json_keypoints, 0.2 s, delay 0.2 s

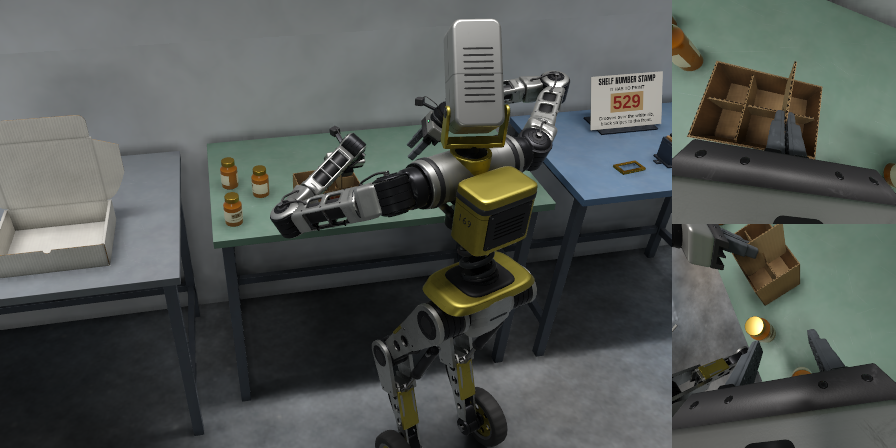R 394 -91 181, 32 49 -81, 84 -55 0, 64. L 483 121 121, 63 -15 -76, -23 -97 0, 2. Base. Camera -981 977 1174, 69 -40 -60, -50 -87 1
{"right": {"points": [355.1, -150.1, 278.4, 358.4, -68.0, 181.4, 428.6, -114.1, 181.2]}, "left": {"points": [407.8, 138.1, 212.7, 480.8, 109.9, 121.0, 485.8, 131.2, 121.0]}, "base": [0.0, 0.0, 0.000]}

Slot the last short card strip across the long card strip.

{"left": {"points": [407.7, 138.0, 198.1, 481.0, 110.8, 106.4, 485.5, 130.3, 106.4]}}
